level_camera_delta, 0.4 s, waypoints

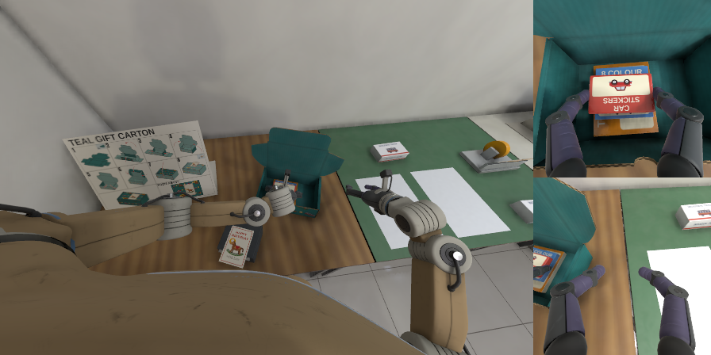R 318 523 322, -4 67 74, 100 3 2, 49, tips 0 -34 146, 0 32 146. L 69 612 364, 14 78 61, 97 0 -23, 89, tips 0 52 146, 0 -54 147. Base. Head 14 55. Camera 656, 0 82 57, 100 0 0

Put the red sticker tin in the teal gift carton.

R500500500t500500500i500500500 L500501500500500500509t500506500i500496500 B500500500
